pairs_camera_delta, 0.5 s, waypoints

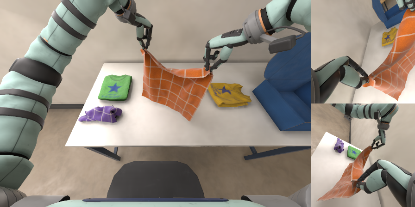R 168 -115 334, -1 57 82, -79 -50 34, 0, tips 11 30 104, 15 39 104, 5 38 53. L -40 -223 408, -1 57 82, -69 59 -41, 0, tips 11 -33 104, 14 -43 104, 5 -38 53. Base. Head 0 48. Camera 564, 0 -58 -82

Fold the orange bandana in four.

R: position x=+62 y=-8 z=-13 rotation rx=-0.4 ry=-3.6 rz=-5.2 thumb thumb_x=+3 thumb_y=+19 thumb_z=-8 index index_x=+4 index_y=-18 index_z=-10 middle middle_x=+0 middle_y=+0 middle_z=+0 | L: position x=+33 y=+45 z=-51 rotation rx=-0.4 ry=-1.7 rz=-3.0 thumb thumb_x=+7 thumb_y=-32 thumb_z=-19 index index_x=+7 index_y=+29 index_z=-20 middle middle_x=+0 middle_y=+0 middle_z=+0 | base forward=+0 left=+0 turn_left=+0.0
